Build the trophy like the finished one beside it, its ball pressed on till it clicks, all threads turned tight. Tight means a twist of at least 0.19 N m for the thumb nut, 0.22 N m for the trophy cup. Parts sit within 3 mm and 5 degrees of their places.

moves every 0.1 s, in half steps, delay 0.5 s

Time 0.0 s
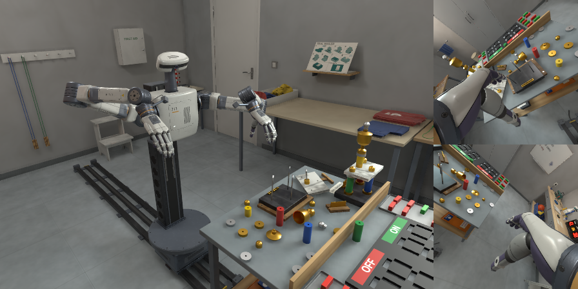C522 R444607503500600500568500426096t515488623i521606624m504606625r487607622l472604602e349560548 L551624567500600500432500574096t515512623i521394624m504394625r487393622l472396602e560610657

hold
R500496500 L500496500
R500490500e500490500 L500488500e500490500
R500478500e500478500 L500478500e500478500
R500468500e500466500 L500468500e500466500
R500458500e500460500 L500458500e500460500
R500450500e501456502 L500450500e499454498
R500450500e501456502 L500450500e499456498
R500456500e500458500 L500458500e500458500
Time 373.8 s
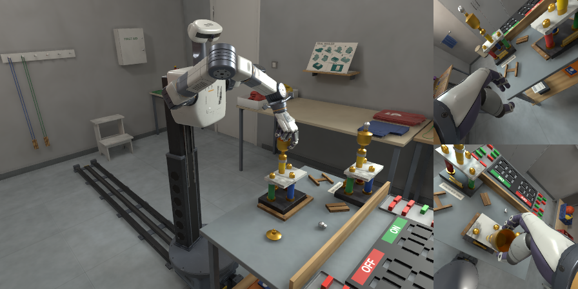C522 R572616533484596522559527424053t512512624i525580625m506580625r490541558l479540553e505525496 L594642618500600500433500574035t515478624i524428625m506428626r490460566l479461560e565568714

Rt508514499i498493499m499493499
Rt500501500i500499500m500499500r500499500
Rt499498500i500502500m500502500
Rt500496500i500504500m500504500
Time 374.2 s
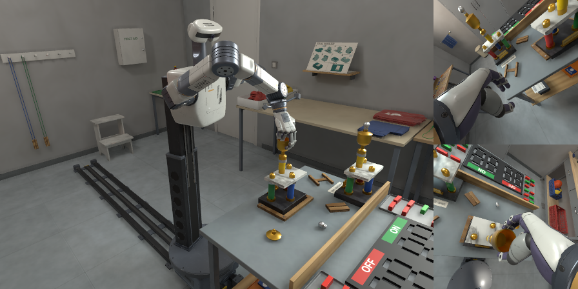C522 R571616533491596525538527411052t510512624i525579625m507580625r490542557l478541551e508524500 L594642618500600500433500574035t515478624i524428625m506428626r490460566l479461560e565568714

R500500500501486502500t502493500i500509500m500508500r500499502l500499501
R503500501501450502500t505494500i499508500m500508500l501497503
R503500501500422500500t504499500i499502500m500502500r500499506l501498505e476512470
R501500502500412500500t503503500m500498500r500500504l500500504
R501500502500426500500t502507500i500495500m500495500r500500507l500500506
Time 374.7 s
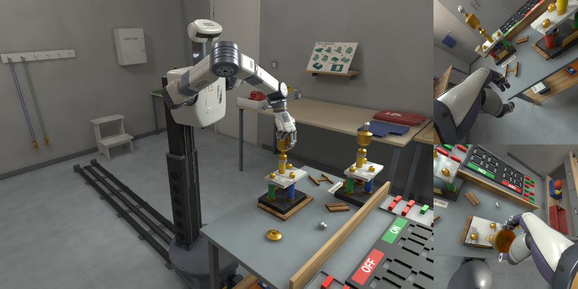C522 R572616533490596525538527412055t509510624i525580625m507581625r490542556l478542551e508524500 L594642618500600500433500574035t515478624i524428625m506428626r490460566l479461560e565568714

R501500502500460500500t502507500i500495500m500495500
Rt501506500i500495500m500495500
Rt501500500i500495500m500495500
Ri500495500m500495500
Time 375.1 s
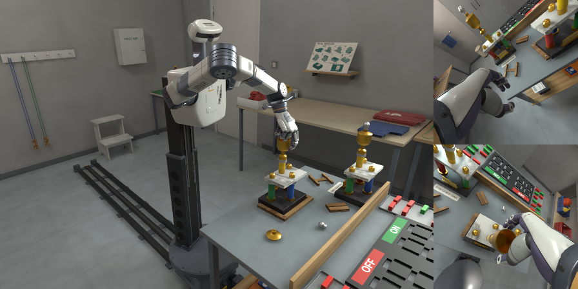C522 R572616534482596521563528428069t513504624i524588625m507589625r490540559l479539554e505525496 L594642618500600500433500574035t515478624i524428625m506428626r490460566l479461560e565568714

Rt501504500i500498500m500498500
Rt501515499i499495499m500495499r500500498l501500498
Rt501524497i499492499m500492498r500500497
R500500500500510500500t501526497i499490499m499490498l501500497
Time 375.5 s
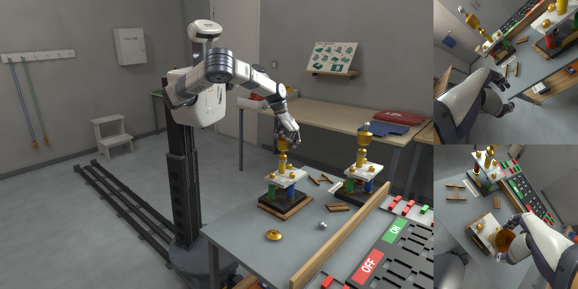C522 R572616533476596514584528453059t515510624i524583625m507584625r490540565l478539559e502528492 L594642618500600500433500574035t515478624i524428625m506428626r490460566l479461560e565569714

R499500498500534500500t502525496i499488499m499488497r500500497l501500497e510486517
R500500496500554500500r500500497
R500500496500560500500t506524496i498487498m500487497l500500498
R498500497501560502500t509524497m500488498r500500497l500500498
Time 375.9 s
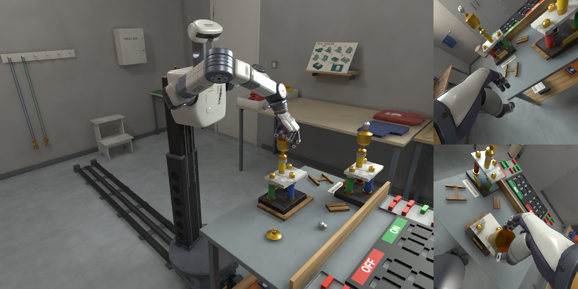C522 R572616533476596514584528453056t515510624i524581625m507581625r490540566l478539559e502528492 L594642618500600500433500574035t515478624i524428625m506428626r490460566l479461560e565569714

R499502498501562502500t513524497l500500498e522490527
R501500502501552502500t516524497i496488499r500501497l500501498
R504500502499530503500t518525497m499490498l500501498
hold
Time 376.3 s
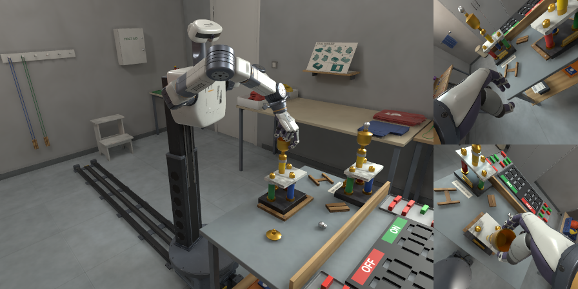C522 R572616534480596518572527436052t510513624i525580625m506581625r490540562l479539556e504526494 L594642618500600500433500574035t515478624i524428625m506428626r490460566l479461560e565568714

Rt520525496r500501498l500501498
hold
Rt511513499i499492499m500495499r500500499l500501500
Rt500501500i500499500m501500500r500499501l500499501
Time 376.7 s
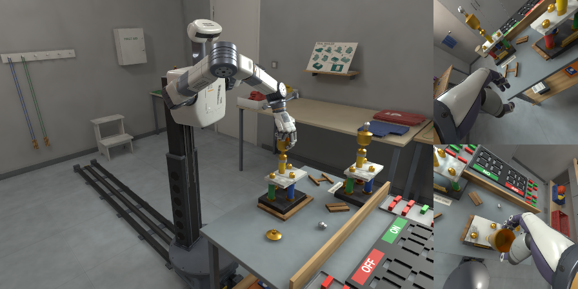C522 R571616533490596525542527413051t505513623i526579625m506579625r490540559l479540553e507524499 L594642617500600500433500574035t515478624i524428625m506428626r490460566l479461560e565568714

Rt498498500i500502500m500503500l500499501
Rt500497500i500505500m500505500r500500501
R506496503t504492500i500510500m500510500r500500502l500500502
R503484501t508491501i500508500m500510501l501498503
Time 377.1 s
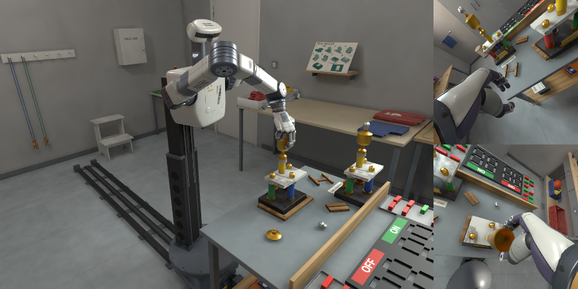C522 R570616533490596525538526411050t507514624i524580626m506578625r490541557l478541551e507524499 L594642618500600500433500574035t515478624i524428625m506428626r490460566l479461560e565568714

R500476500t510492501m500507501r499501504l501499505
R497476499t506498501m500502500r500500504
R497484499
R500492500t501502500r500500502l500500502
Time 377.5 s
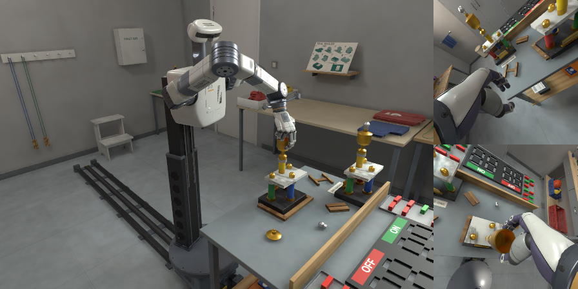C522 R571616533490596525537527411056t504510623i524582626m506581625r491541557l478540552e508524499 L594642618500600500433500574035t515478624i524428625m506428626r490460566l479461560e565568714

Rr500500502l500500502
hold
Rr500500502
Ri499500500
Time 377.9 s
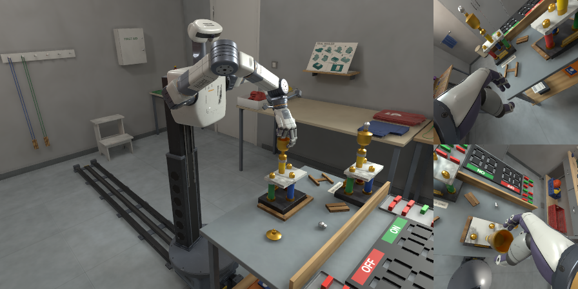C522 R572612533490596525537527411074t514501624i524590626m506590626r490541561l479539557e507522499 L594642618500600500433500574035t515478624i524428625m506428626r490460566l479461560e565568714

Rt500497500i498504500m499488497
Rt500492500i495510500m499470485
Rt500487499i493513499m500457462
Rt500488499i493511498m500466456r500499501
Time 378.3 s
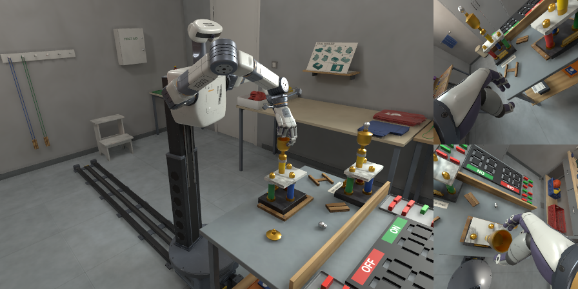C522 R572611533490596525537527411071t515503624i524590626m506590625r490541564l479539559e506522499 L594642618500600500433500574035t515478624i524428625m506428626r490460566l479461560e565568714

Rm501474464
R499498505500500500500t500497499m501495486
Rm501499493
hold
hold
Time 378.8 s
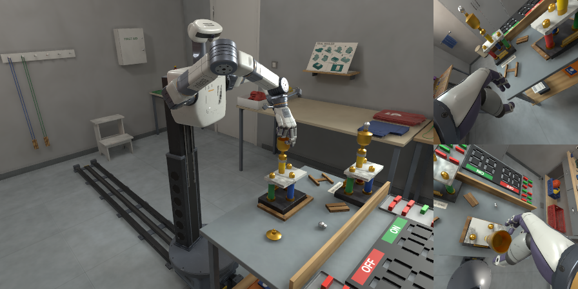C522 R572612532490596525537527411074t515496624i519600626m504569615r490541565l479539559e506522499 L594642618500600500433500574035t515478624i524428625m506428626r490460566l479461560e565568714

hold
hold
hold
hold
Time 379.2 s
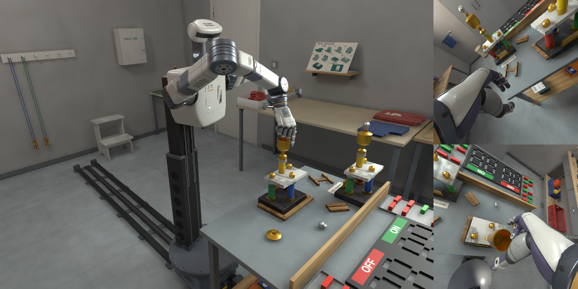C522 R571611534490596525537527411071t515489623i515605624m506544578r490540566l479539559e506522499 L594642618500600500433500574035t515478624i524428625m506428626r490460566l479461560e565568714

hold
hold
hold
hold
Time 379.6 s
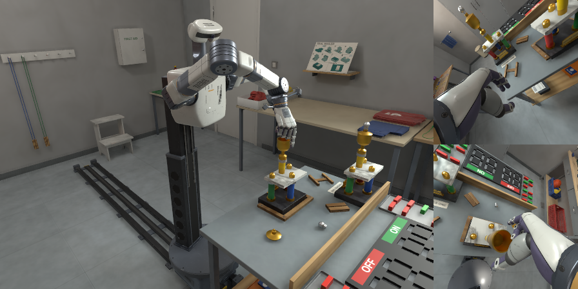C522 R572611533490596526537527411071t515488623i515605624m506544574r490540566l479539559e506522499 L594642618500600500433500574035t515478624i524428625m506428626r490460566l479461560e565568714

hold
hold
hold
hold
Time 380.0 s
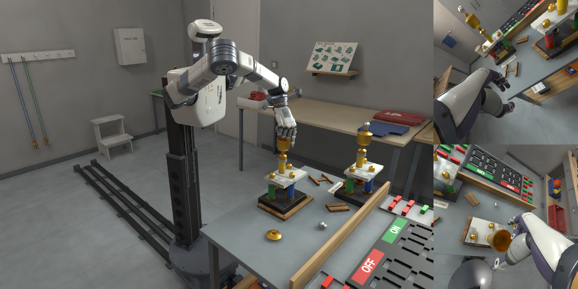C522 R572611533490596526537527411071t515488623i515605624m506544574r490540566l479539559e506522499 L594642618500600500433500574035t515478624i524428625m506428626r490460566l479461560e565568714

R496490484499496498500
R488484463496492498500t500510502i500495502
R477490435493486495500t500517502i500489502e451490466
R468504412492480493500t500516501i500489501e435502452
R464514396491476492500t500512500i500488500e422532427
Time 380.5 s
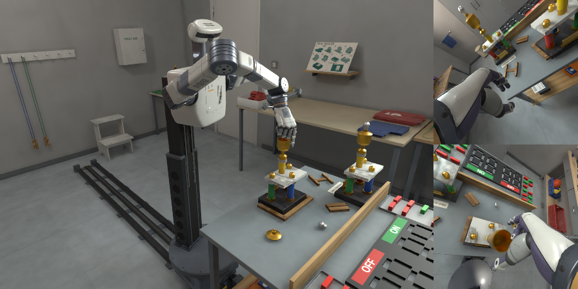C522 R572611533490596525537527411071t515488623i515605624m506544574r490540566l479539559e506522499 L594642618500600500433500574035t515478624i524428625m506428626r490460566l479461560e565568714

R463520387488474491500t500510500i500490500e410560411
R463526387488474491500t500514500i500488500e405578414
R462532388488474491500t500514500i500488500e403578431
R464546396488476491500i500489500e406580445
